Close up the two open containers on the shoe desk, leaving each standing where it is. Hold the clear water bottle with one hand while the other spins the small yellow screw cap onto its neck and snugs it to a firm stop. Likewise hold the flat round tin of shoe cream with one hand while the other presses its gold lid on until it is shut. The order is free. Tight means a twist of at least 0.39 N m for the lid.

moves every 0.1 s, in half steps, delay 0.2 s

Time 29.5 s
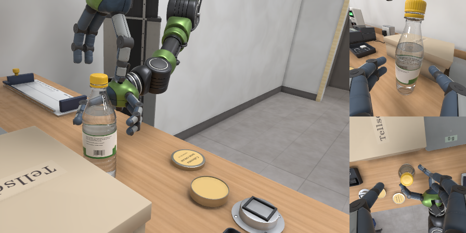C523 R468529379488599490425498567101t500440646i512558647m488558647e428494476 L470563388494524403400500506089t500554646i512448646m488448646e507517522

R473508547474444505500 L563498526544462505500
R467516542472442506500 L568498511548458508500
R461522538470442507500 L570500504551454511500
R457528533465440509500 L572498499552450513500
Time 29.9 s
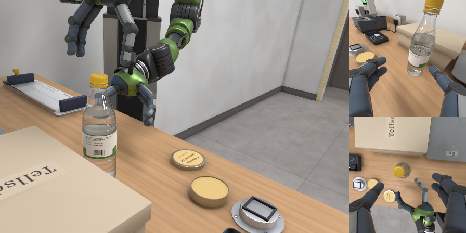C523 R464529387492595471407503538101t500440646i512558647m488558647e422504486 L480564396511546412401499487089t500554646i512448646m488448646e509519530

R453536528461442510500 L571498497552446515500
R455546523456444512500 L572500492551444517500
R466560517451448512500 L569500491548442520500
R486578514445454512500 L567502490547440523500
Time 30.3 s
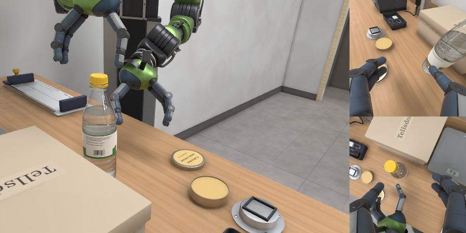C523 R459533390498588453400503509101t500440646i512558647m488558647e415512498 L490564396525567430406499465089t500554646i512448646m488448646e508518525

R516594515440462512500 L563504491544438526500
R556608520440472510500 L560506495538438528500
R591614528441482507500 L556510502534436528500
R617612533446490505500 L550514513527434526500
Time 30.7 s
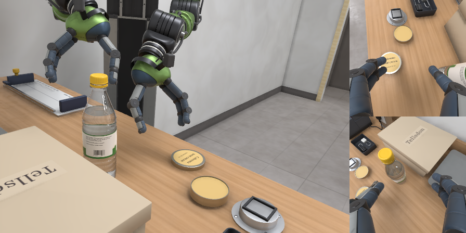C523 R457546392508571430401496485101t500440646i512558647m488558647e411517512 L501565395533585459422500437089t500554646i512448646m488448646e508514514

R625600537454494502500 L544516522519434523500
R615582534462498501500 L534518528513440517500
R590560528474500499500 L523516528507452512500
R556536518485500499500 L511510519502470506500
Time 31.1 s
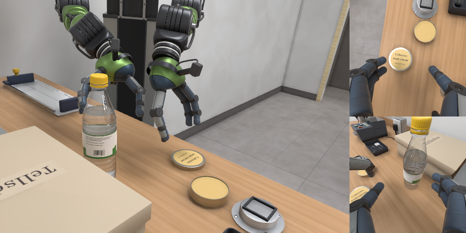C523 R477564396511548413403488481101t500440646i512558647m488558647e413518516 L509569398530594485452501412089t500554646i512448646m488448646e509512508

R528516511
L500500506500494500500
hold
hold
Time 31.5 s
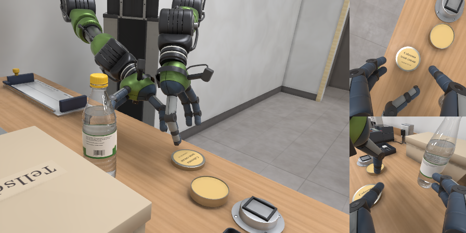C523 R484568398511542410402487482101t500440646i512558647m488558647e416517515 L511570400529595490464501407089t500554646i512448646m488448646e509512508

hold
hold
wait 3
L504512499504500511500
L511528496509500524500
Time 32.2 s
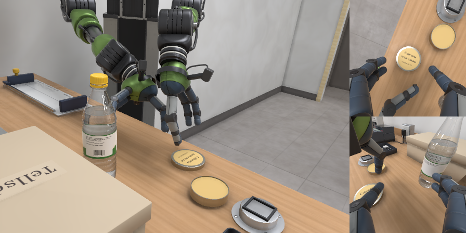C523 R484568398511542410403487482101t500440646i512558647m488558647e416517515 L511570400529595490464502407089t500554646i512448646m488448646e509512508

L519546493514500537500
L522558492517500545500
L519560493515500539500
L513556495511500530500
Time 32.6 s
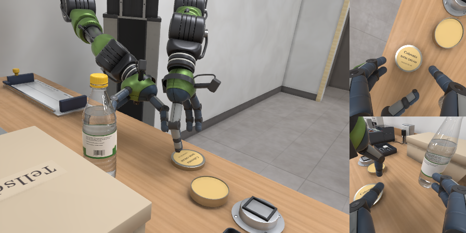C523 R484568398511542410403487482101t500440646i512558647m488558647e416517515 L513576399514599497464502407089t500554646i512448646m488448646e512510504

L506548498
L503542501
hold
L499514503
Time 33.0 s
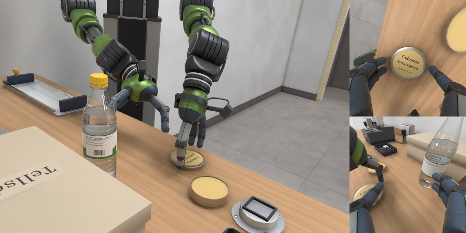C523 R485568398511542410403487482101t500440646i512558647m488558647e416517515 L514586399501600502464502407089t500554646i512448646m488448646e515506498

hold
R500498500
R500498500
hold
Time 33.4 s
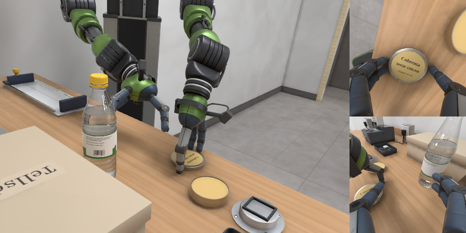C523 R484568398511542410403487482101t500440646i512558647m488558647e416517515 L514587398501600501464501407088t500553646i512448646m488448646e515506497

Lt500497499i500505500m500505500
Lt500496500i500506500
Lt500495500i500506500m500506500
Lt500494500i500506500m500506500
Li500506500m500506500
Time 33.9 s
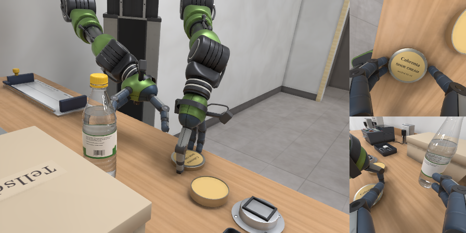C523 R484568398511542410403487482101t500440646i512558647m488558647e416517515 L514587398501600501464501407082t500552645i512453646m488452646e515506497

Lt500499500i500501500m500506500
Lt500497500i500502500m500502500
Lt500494500i500503500m500503500
Lm500502500
L500496504i500504500m500503500
R501498502 L500488504t500494501
R505494502497496499500 L500480504
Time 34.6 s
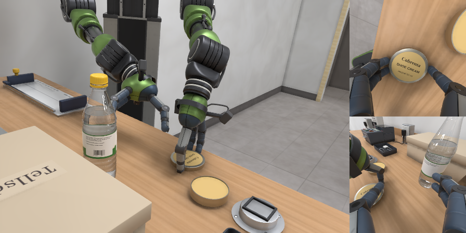C523 R484568398511542410403487482101t500440646i512558647m488558647e416517515 L514587398501600501464501407078t500550645i512454646m488455646e515506497

R512488504497488499500 L501470502
R521486505495480498500 L503456497
R529484502495476498500 L508442488
R545490496495472498500 L520436467499502498500
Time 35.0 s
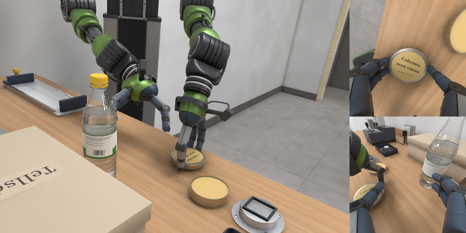C523 R486567398514541410403487479101t500440646i512558647m488558647e416517515 L514584399501600501464502407078t500549645i512454646m488455646e515507498

R560498488495470498500 L532434443500504496500
R572510482495474498500 L541434414499502492500
R579520477494482500500 L537436399498500488500
R578526475 L503450394490494485500
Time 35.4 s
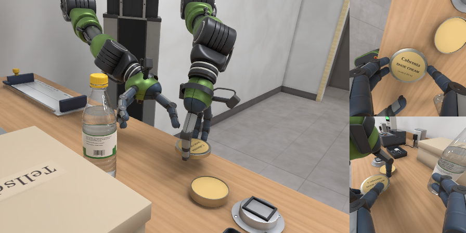C523 R495567397530538412408487463101t500440646i512558647m488558647e419515509 L519573391503600501463502407078t500549645i512454646m488455646e517502492

R571526478496494501500 L466468408486486480500
R558522483 L433492440483484478500
R544516488498500501500 L422506469483484477500
R527508492 L439510491
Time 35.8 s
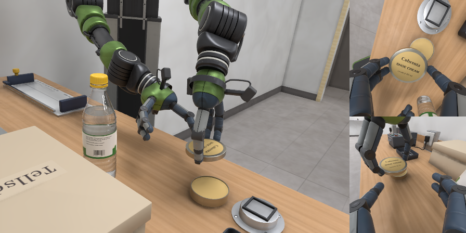C523 R506571393533536413410486460101t500440646i512558647m488558647e429508498 L519568376511599498467501406078t500549645i512454646m488455646e514490478

R514504497 L463506499
R504500500501500502500 L485500501494498496500
hold
hold
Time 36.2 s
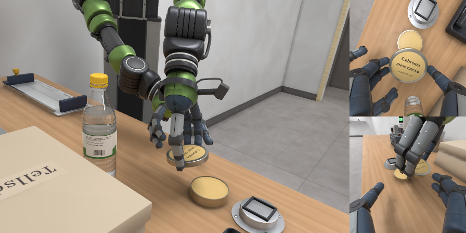C523 R510573392533535412409486460101t500440646i512558647m488558647e434504493 L510569373519598493472498404078t500549645i512454646m488455646e508489478

hold
hold
hold
Re498508501 Le502500495
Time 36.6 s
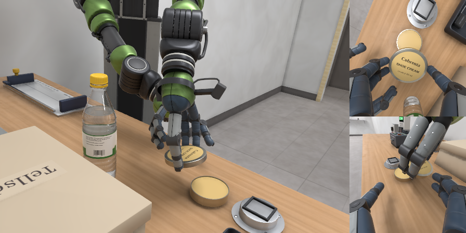C523 R511573391533536413410485460101t500440646i512558647m488558647e434504493 L510569373520598491473497404078t500549645i512454646m488455646e508490478

Re496518506 Le501508497
R499496503e491528510 Le500518500
Re490534512 L500496504e501526502
R499494503e489542515 L500496504502500499500e501532502
Re485548518 Le501538502
